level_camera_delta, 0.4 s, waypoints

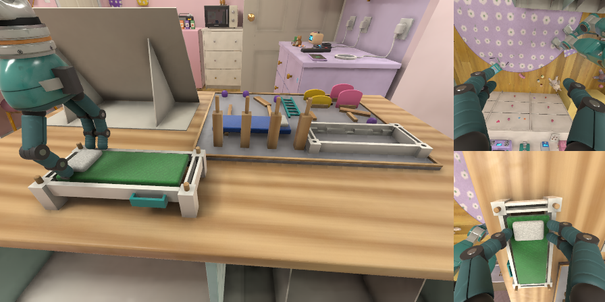R -235 187 259, 0 100 1, 7 -1 100, 56, tips 0 -37 145, 12 36 147, -12 36 147. L -409 -39 -232, 0 100 0, 100 0 -7, 112, tips 0 66 145, 12 -64 147, -12 -64 147. Base. Head -46 35. Camera 1058, 0 57 82, 100 0 0

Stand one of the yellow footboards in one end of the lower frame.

R500489500500500500509t500495500i500505500m500505500 L500500500500500500501t500500500i500499500m500499500 B500500500
